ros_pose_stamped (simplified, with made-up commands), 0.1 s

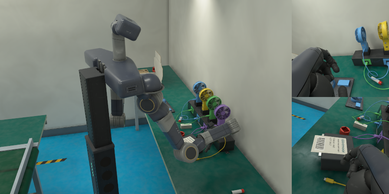R 431 -168 120, -41 12 -91, 28 96 0, 48, tips 15 4 124, 15 89 125, 6 43 75, -10 40 66, -21 39 60. L 351 349 305, 44 -16 -88, -87 -34 -36, 17, tips 17 -25 106, 17 -70 108, 6 -44 74, -10 -41 66, -21 -39 60. Base. Camera -405 -1198 1051, 39 82 -43, 90 -44 -4
right_pose: {position: {x: 0.4307, y: -0.1684, z: 0.1196}, orientation: {x: -0.136, y: -0.967, z: -0.030, w: 0.215}}
right_gripper: {position: 0.0478}
right_thumb: {thumb_x: 0.0149, thumb_y: 0.0036, thumb_z: 0.1237}
right_index: {index_x: 0.0150, index_y: 0.0895, index_z: 0.1247}
right_middle: {middle_x: 0.0062, middle_y: 0.0434, middle_z: 0.0746}
right_ring: {ring_x: -0.0096, ring_y: 0.0399, ring_z: 0.0663}
right_little: {little_x: -0.0214, little_y: 0.0389, little_z: 0.0597}
left_pose: {position: {x: 0.3510, y: 0.3495, z: 0.3047}, orientation: {x: -0.787, y: 0.569, z: -0.231, w: 0.064}}
left_gripper: {position: 0.0170}
left_thumb: {thumb_x: 0.0166, thumb_y: -0.0245, thumb_z: 0.1063}
left_index: {index_x: 0.0169, index_y: -0.0695, index_z: 0.1075}
left_middle: {middle_x: 0.0065, middle_y: -0.0435, middle_z: 0.0743}
left_ring: {ring_x: -0.0097, ring_y: -0.0405, ring_z: 0.0665}
left_little: {little_x: -0.0210, little_y: -0.0389, little_z: 0.0598}
base: {forward: 0.0000, left: 0.0000, turn_left: 0.000}

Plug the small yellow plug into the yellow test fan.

right_pose: {position: {x: 0.4302, y: -0.1685, z: 0.1152}, orientation: {x: -0.136, y: -0.967, z: -0.030, w: 0.215}}
right_gripper: {position: 0.0480}
right_thumb: {thumb_x: 0.0153, thumb_y: 0.0036, thumb_z: 0.1238}
right_index: {index_x: 0.0151, index_y: 0.0900, index_z: 0.1247}
right_middle: {middle_x: 0.0062, middle_y: 0.0439, middle_z: 0.0745}
right_ring: {ring_x: -0.0101, ring_y: 0.0400, ring_z: 0.0663}
right_little: {little_x: -0.0209, little_y: 0.0390, little_z: 0.0598}
left_pose: {position: {x: 0.3510, y: 0.3490, z: 0.3048}, orientation: {x: -0.787, y: 0.569, z: -0.231, w: 0.063}}
left_gripper: {position: 0.0168}
left_thumb: {thumb_x: 0.0168, thumb_y: -0.0246, thumb_z: 0.1063}
left_index: {index_x: 0.0168, index_y: -0.0698, index_z: 0.1080}
left_middle: {middle_x: 0.0065, middle_y: -0.0438, middle_z: 0.0742}
left_ring: {ring_x: -0.0098, ring_y: -0.0402, ring_z: 0.0658}
left_little: {little_x: -0.0213, little_y: -0.0393, little_z: 0.0595}
